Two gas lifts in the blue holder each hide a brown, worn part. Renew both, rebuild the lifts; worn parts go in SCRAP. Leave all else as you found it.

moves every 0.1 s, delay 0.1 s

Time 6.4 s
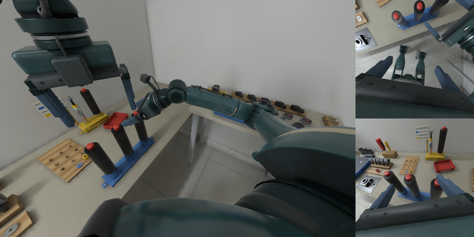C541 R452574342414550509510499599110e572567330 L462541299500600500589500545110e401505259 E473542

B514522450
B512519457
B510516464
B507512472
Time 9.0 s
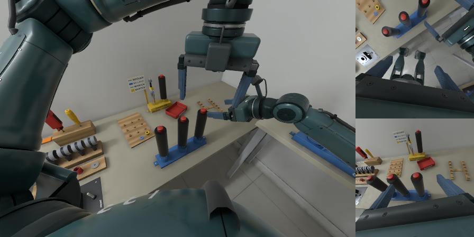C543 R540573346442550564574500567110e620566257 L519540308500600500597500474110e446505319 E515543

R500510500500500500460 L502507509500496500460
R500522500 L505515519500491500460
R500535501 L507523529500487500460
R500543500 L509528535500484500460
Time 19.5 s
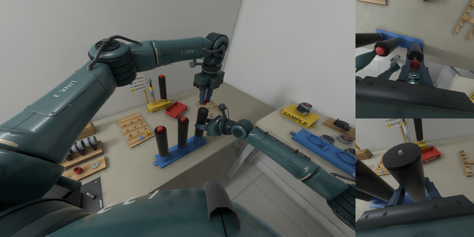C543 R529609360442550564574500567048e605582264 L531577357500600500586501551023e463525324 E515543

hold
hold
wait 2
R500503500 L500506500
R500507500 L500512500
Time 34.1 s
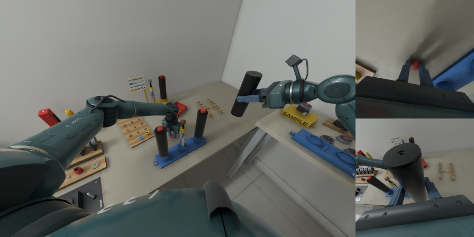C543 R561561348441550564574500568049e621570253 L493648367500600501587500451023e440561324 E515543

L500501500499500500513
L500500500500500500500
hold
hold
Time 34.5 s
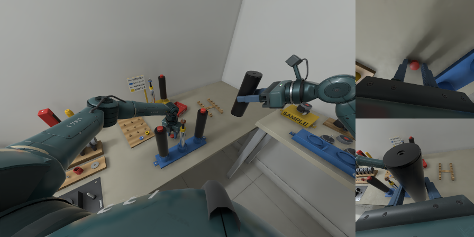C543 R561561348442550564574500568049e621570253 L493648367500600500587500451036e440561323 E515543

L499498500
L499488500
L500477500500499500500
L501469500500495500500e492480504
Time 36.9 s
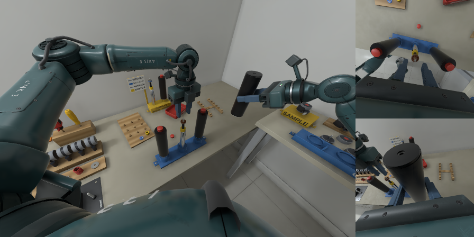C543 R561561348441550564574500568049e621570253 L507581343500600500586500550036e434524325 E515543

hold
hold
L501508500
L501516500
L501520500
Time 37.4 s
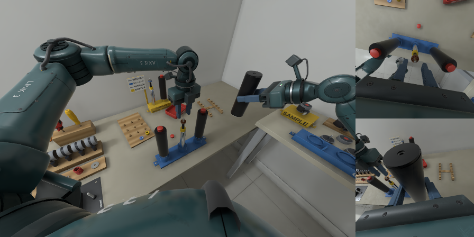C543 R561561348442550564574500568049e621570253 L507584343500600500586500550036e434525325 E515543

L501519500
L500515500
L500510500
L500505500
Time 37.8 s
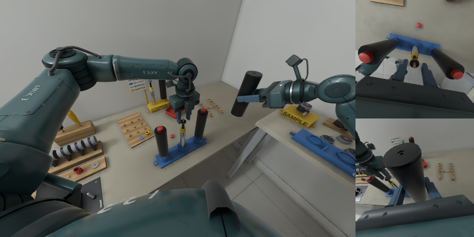C543 R561561348442550564574500568049e621570253 L507591343500600500586500550036e434529325 E515543

hold
hold
L500499499500499500464
hold
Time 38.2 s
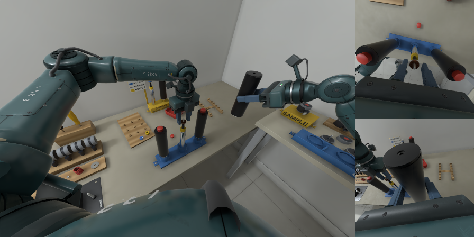C543 R561561348442550564574500568049e621570253 L508592343500600500586500550036e434530325 E515543

L500500500
hold
L500499500
L500493500
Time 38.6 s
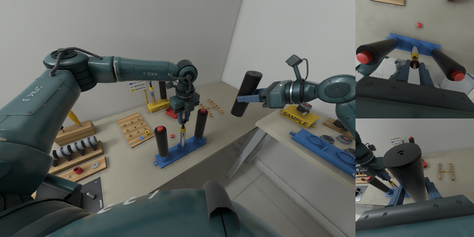C543 R561561348442550564574500568049e621570253 L508592343500600500586500551024e434530325 E515543

L500485500
L500480500
L500479500
L500483500
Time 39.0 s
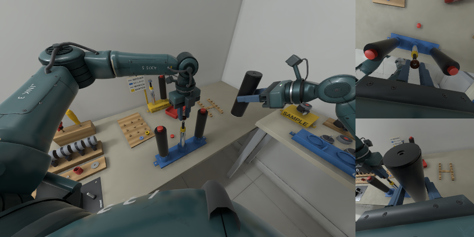C543 R561561348441550564574500568049e621570253 L508585343500600500586500551024e434527325 E515543

L500489500
hold
L500499500
hold
hold
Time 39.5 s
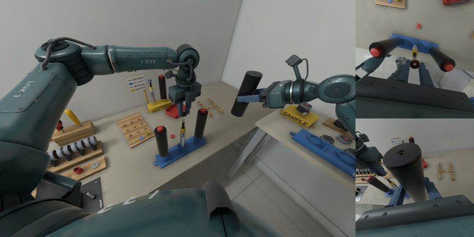C543 R561561348441550564574500568049e621570253 L508581343500600500586500551024e434525325 E515543

hold
L499505499
L499510499
L499511500
L499509500
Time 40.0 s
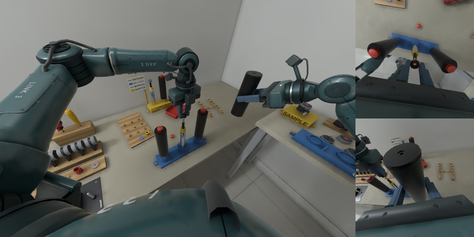C543 R561561348441550564574500568049e621570253 L507583343500600500586500551024e434526325 E515543

L499507500
L500506500
hold
hold
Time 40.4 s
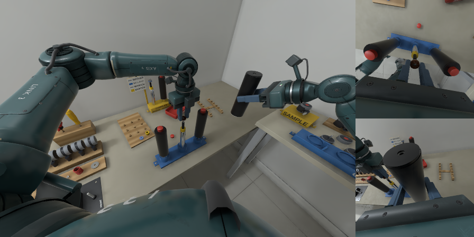C543 R561561348442550564574500568049e621570253 L507587343500600500586500551024e434528325 E515543

hold
L500504499
L500509499
L499511500
L500509500
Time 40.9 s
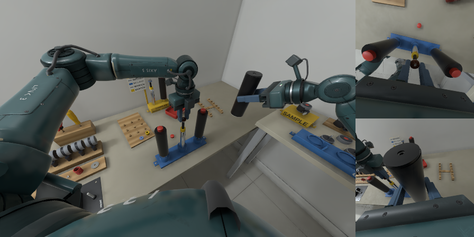C543 R561561348442550564574500568049e621570253 L507588343500600500586500551024e434529325 E515543

L500505500
hold
hold
L499500500500500500510
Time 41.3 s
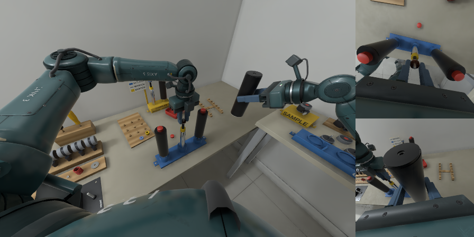C543 R561561348441550564574500568049e621570253 L507591343500600500586500551024e434530325 E515543

L500500500500500500506
L500500499
hold
hold
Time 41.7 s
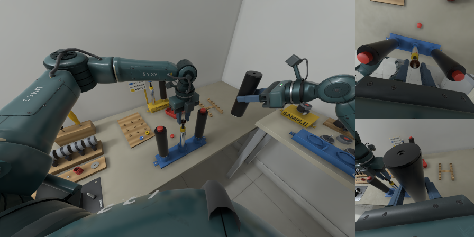C543 R561561348442550564574500568049e621570253 L507592343500600500586500551030e434530325 E515543

hold
L500499500
hold
L500499500500500500470
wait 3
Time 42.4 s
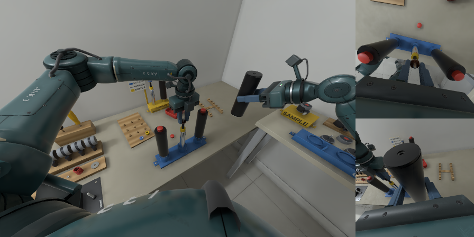C543 R561561348441550564574500568049e621570253 L507591343500600500586500551024e434530325 E515543

L500499500
L500497500
L500494500
L500493500
L500494500
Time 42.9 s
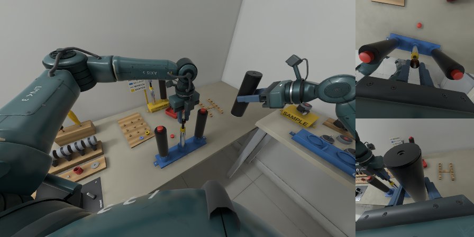C543 R561561348441550564574500568049e621570253 L507590343500600500586500551024e434529325 E515543

hold
hold
hold
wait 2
L500487500
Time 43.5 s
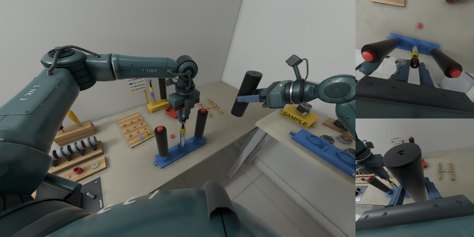C543 R561561348441550564574500568049e621570253 L507589343500600500586500551024e434529325 E515543

L500476500e498485497
L500473500
L500478499
L500486500
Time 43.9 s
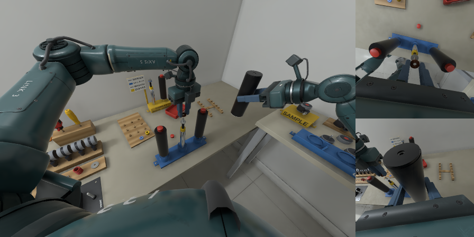C543 R561560348442550564574500568049e621570253 L507580343500600500586500551024e434524325 E515543

hold
hold
hold
B501499495
B506496482
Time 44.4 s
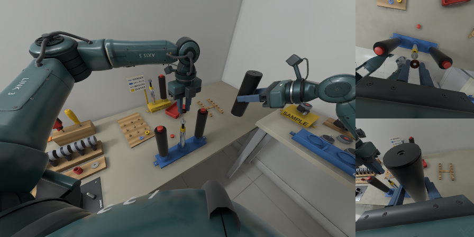C543 R561560348441550564574500568049e621570253 L507577343500600500586500551024e434523324 E515543

B512491464
B518487449
B520485442
B520486442
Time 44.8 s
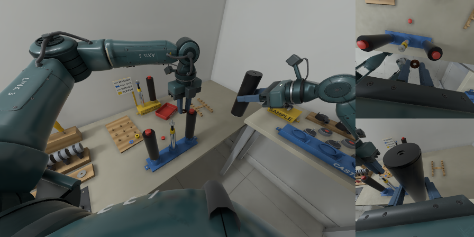C543 R562560348442550564574500567049e621570253 L507577343500600500586500551024e434523324 E515543

B516488450
B512491463
B506495482
hold
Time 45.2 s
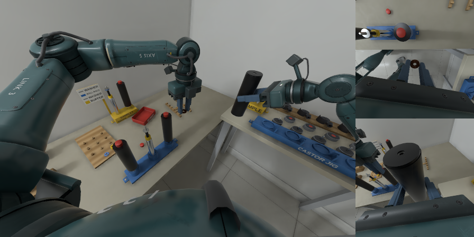C543 R561560348441550564574500568049e620570253 L507577343499600500586501551024e434523324 E515543

hold
hold
hold
hold
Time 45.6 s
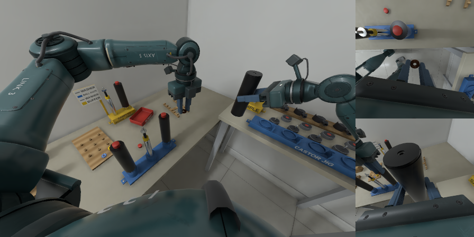C543 R561560348442550564574500567049e621570253 L507577343500600500586500551024e434523324 E515543

hold
L492500508502501501500
L483500517504501501500
L473500526505502502500
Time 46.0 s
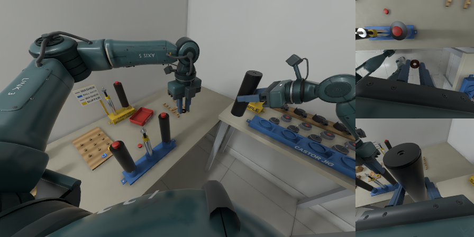C543 R561560348441550564574500568049e620570253 L506577345499600501586500550024e433523324 E515543

L467501533506503503500
L464504536507503504500
L463509537508503504500
L464515535509503503500
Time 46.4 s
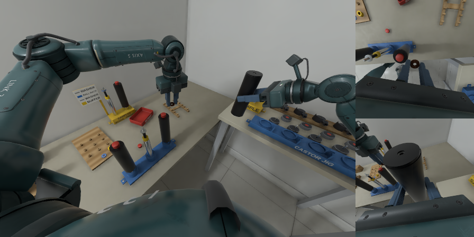C543 R561560348441550564574500568049e621570253 L495577356496600508588499548024e426523322 E515543

L466520534509504503500
L468525532508504504500
L470529530508503504500
L471531529508503503500e491511498
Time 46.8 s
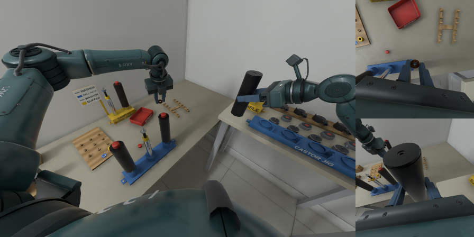C543 R562560348442550564574500568049e621570253 L478586373491597522591498542024e418528321 E515543

L471532529508503503500
L471532529508503503500
L472531528508503503500
L472531528508503503500
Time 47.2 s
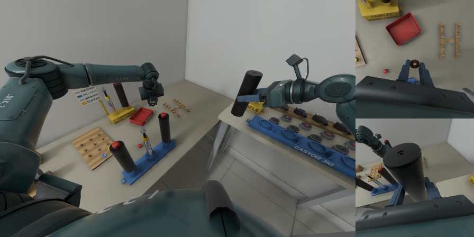C543 R561560348442550564574500567049e621570253 L465601386488593534593498538024e415534320 E515543

L472531528508503503500
L472531528508503503500
L472531528507504503500
L473530529507504503500
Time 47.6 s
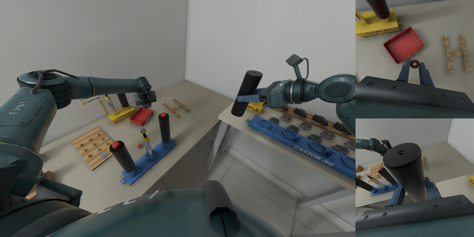C543 R561560348442550564574500567049e621570253 L452615399485588545594499533024e414541320 E515543

L474530528508503503500
L475528526508503503500
L478524523507502503500
L485517516505502502500
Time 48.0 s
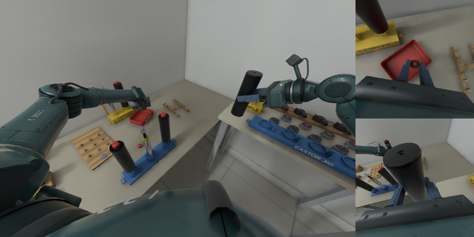C543 R561560348442550564574500567049e621570253 L442627410484583554596500529024e418551320 E515543

L492509509
L497504505501500500500
hold
hold
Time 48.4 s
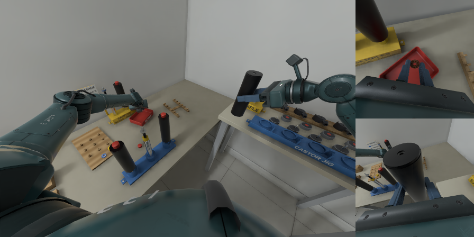C543 R561560348442550564574500568049e621570253 L436633417483579559596501526024e422556321 E515543

hold
hold
hold
L502508499
L504517499
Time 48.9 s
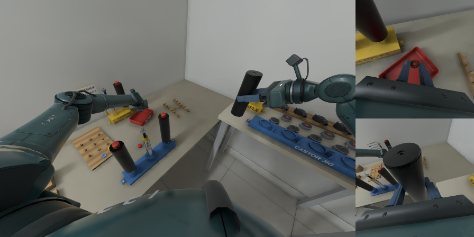C543 R561560348441550564574500568049e621570253 L436634417483579559596500527024e422556321 E515543

L504522499
L502521500
L501516500
L501510500
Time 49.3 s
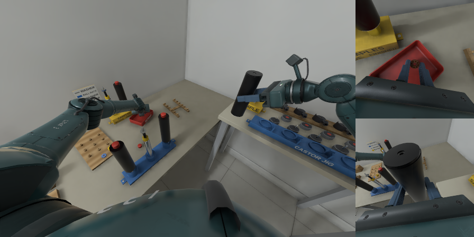C543 R561560348442550564574500568049e621570253 L437643416483579559596500527024e427562321 E515543

L500505500
hold
hold
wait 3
L499499499
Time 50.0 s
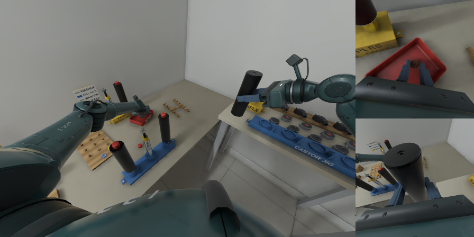C543 R561560348441550564574500568049e621570253 L437645416483579559596500527024e429564321 E515543

hold
hold
hold
L500499500500500500510
L500498500500500500512
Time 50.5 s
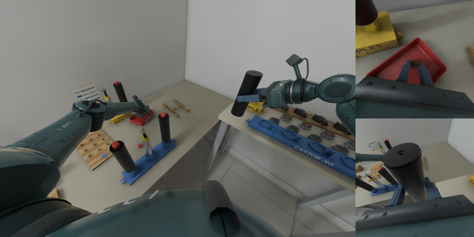C543 R561560348441550564574500568049e621570253 L437645416483579559596500527024e429564321 E515543

hold
hold
hold
L500498500
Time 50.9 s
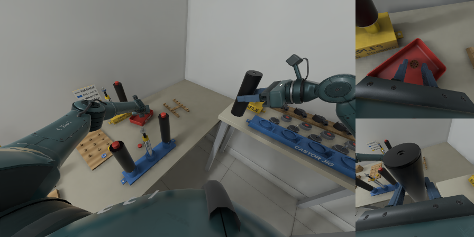C543 R561560348441550564574500568049e621570253 L437644416483579559596500527036e428563321 E515543

L500489500
L500479499
L500474495499501500500
L502477489496502499500
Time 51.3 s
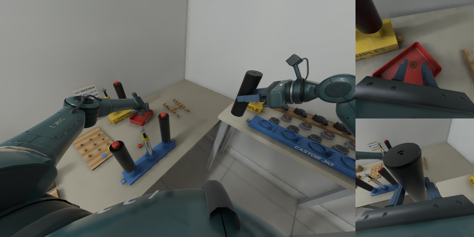C543 R561560348441550564574500568049e621570253 L437638416483579559596500527036e425560321 E515543

L504486479492503499500
L505494470489504498500
L506497462486505498500
L507497457484505498500
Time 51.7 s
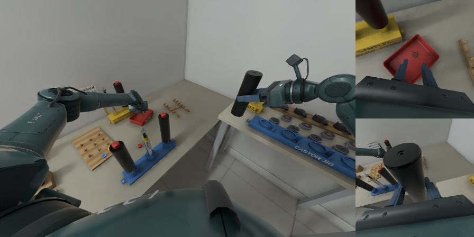C543 R561560348441550564574500568049e621570253 L439632405488586549598502521036e415552319 E515543

L508497455483506497500e482487493
L508497455483506497500
L507497454483506498500
L508496454483506497500
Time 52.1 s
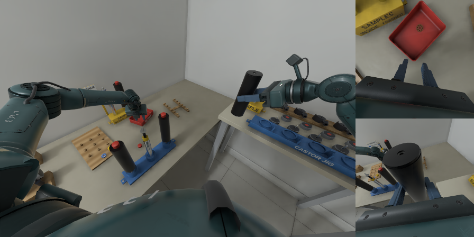C543 R561560348441550564574500568049e621570253 L442631386494596528599503512036e406546315 E515543

L507496457484506497500
L506497460485505498500
L505497469488504499500
L504497480492503499500
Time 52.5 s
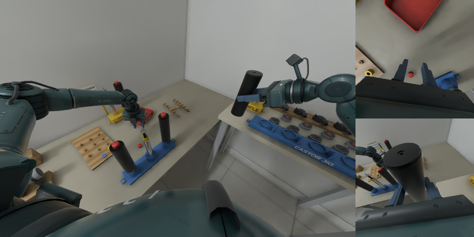C543 R561560348441550564574500568049e621570253 L445629368499600506600501503036e401544312 E515543

L502499490495501499500
L500500497
hold
hold
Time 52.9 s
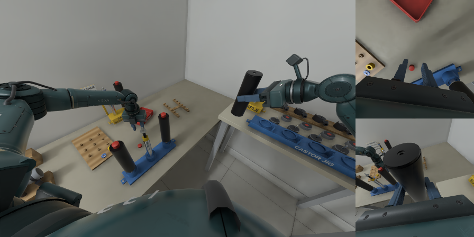C543 R561560348441550564574500568049e621570253 L446629364500600500600500501036e400544311 E515543

B498501505
B493504518
B487508536
L498500499 B482512550
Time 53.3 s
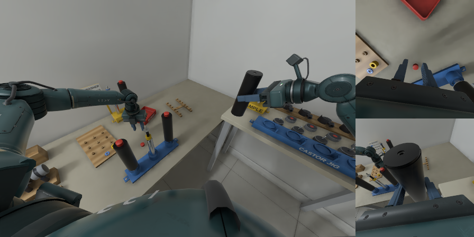C543 R561560348441550564574500568049e621570252 L445629364499600500600501501036e402544313 E515543

B479513558
B479512557
R501499499 B482511551
B487508536
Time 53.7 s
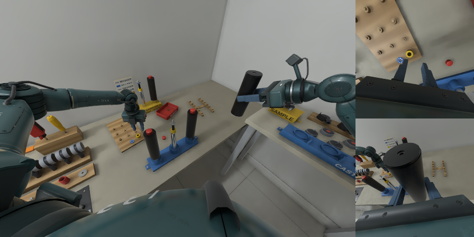C543 R561560348442550564574500568049e622570252 L446629364500600500600500501036e403544314 E515543

B494504518
hold
hold
hold
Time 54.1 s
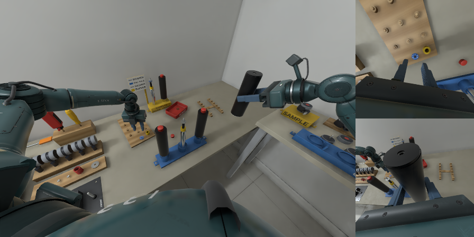C543 R561560348442550564574500567049e620570253 L446629364500600500600500501036e400544311 E515543

hold
hold
hold
L500511499
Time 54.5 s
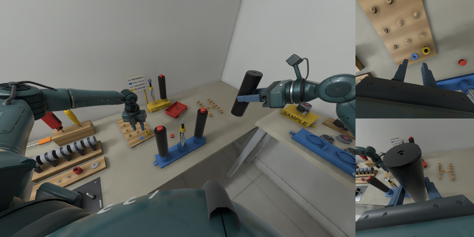C543 R561560348442550564574500567049e621570253 L446629364500600500600500501036e400544311 E515543

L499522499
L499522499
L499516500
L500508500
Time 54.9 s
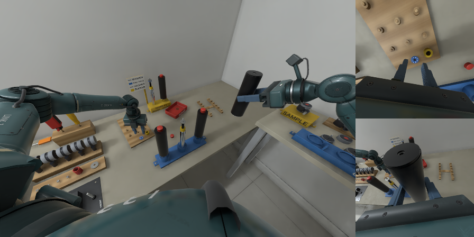C543 R561560348442550564574500567049e621570253 L445636364500600499600500501036e402547312 E515543

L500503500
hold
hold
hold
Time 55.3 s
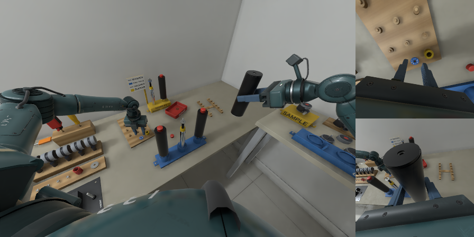C543 R561560348441550564574500568049e621570253 L445638364500600500600500501036e402548312 E515543

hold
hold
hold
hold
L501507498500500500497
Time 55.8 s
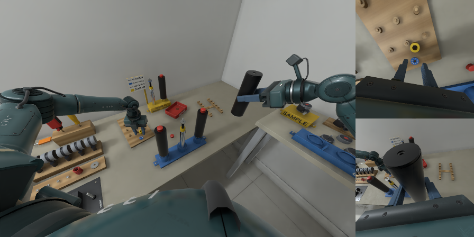C543 R561560348441550564574500568049e621570253 L445638364500600500600500501036e402548312 E515543

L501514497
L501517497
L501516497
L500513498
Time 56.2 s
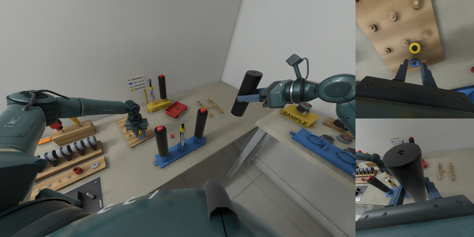C543 R561560348442550564574500568049e621570253 L446644363500600499600500501033e403550313 E515543

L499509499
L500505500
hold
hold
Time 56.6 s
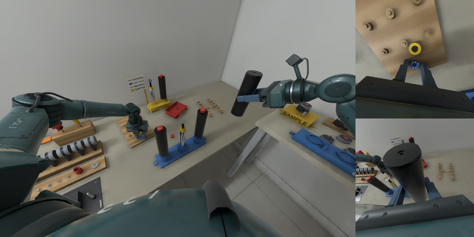C543 R561560348441550564574500568049e621570253 L446646363500600500600500501033e404552313 E515543

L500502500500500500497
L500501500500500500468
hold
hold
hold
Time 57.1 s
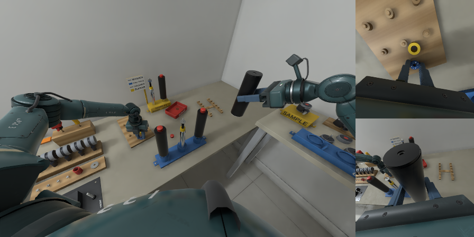C543 R561560348441550564574500568049e620570253 L446646363500600500600500501024e404552313 E515543

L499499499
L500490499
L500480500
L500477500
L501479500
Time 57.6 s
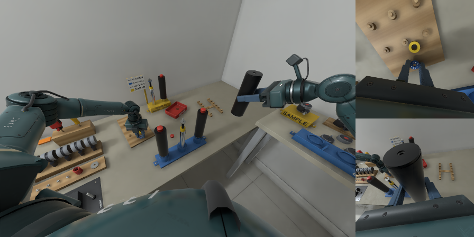C543 R561560348441550564574500568049e621570253 L446642362500600500600500501024e403550312 E515543

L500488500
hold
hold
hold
